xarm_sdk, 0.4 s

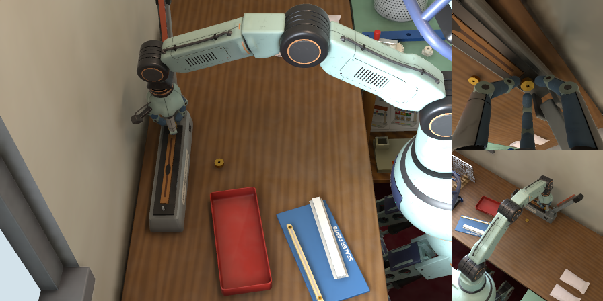R 621 -53 95, 1 -14 -99, 32 -94 14, 30, tips 0 -23 147, 20 11 147, -20 11 146. Base. Camera 287 1017 1317, 12 -62 -77, -99 -9 -8
arm.set_servo_cartesian([620.6, -53.3, 95.4, 172.2, 2.2, 18.8])
arm.set_gripper_position(180)
arm.move_thumb(0.0, -23.4, 147.1)
arm.move_index(20.3, 11.1, 146.9)
arm.move_middle(-19.9, 10.9, 146.3)
base.move(0.0, 0.0, 0.0)

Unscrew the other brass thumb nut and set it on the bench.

arm.set_servo_cartesian([620.5, -53.6, 91.1, 172.0, -0.2, 1.4])
arm.set_gripper_position(182)
arm.move_thumb(0.0, -23.1, 147.1)
arm.move_index(19.7, 10.4, 146.9)
arm.move_middle(-20.2, 11.0, 146.4)
